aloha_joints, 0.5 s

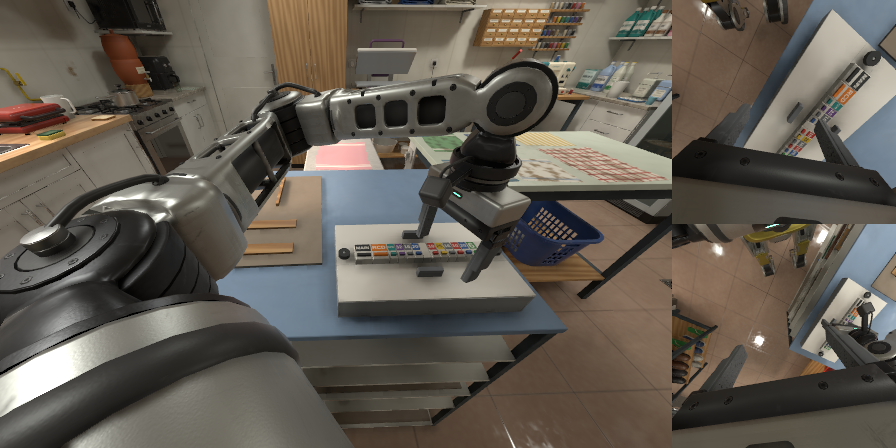R joints 159 17 -106 85 -26 104 -114, 279 -42 443, 0 0 -100, 0 100 0, 110. L joints 96 40 -79 112 100 -102 53, 388 133 175, 0 0 -100, 35 94 0, 90. Torso joints 452. Base. Head 48 39. Camera 97 64 426, 52 58 -63, 74 -67 0
[1.670, 0.695, -1.384, 1.957, 1.737, -1.774, 0.933, 0.82, 2.770, 0.295, -1.851, 1.477, -0.451, 1.815, -1.985, 1.00, 0.452, 0.000, 0.000, 0.000, 0.839, 0.681]

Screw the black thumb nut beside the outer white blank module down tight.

done
